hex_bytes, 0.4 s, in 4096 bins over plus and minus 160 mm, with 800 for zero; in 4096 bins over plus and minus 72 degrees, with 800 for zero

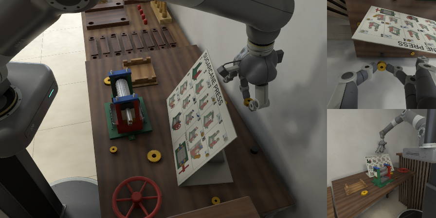R 248 534 541, 12 99 5, -22 -2 98, 20, tips 0 -23 175, 30 103 173, 0 21 177, -30 103 173. Base. Camera 845, 0 73 69, 100 0 0

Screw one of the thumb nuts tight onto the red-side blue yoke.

BD0AEA7597F47FD7CFF70800800800800800800800800800800800800800800800
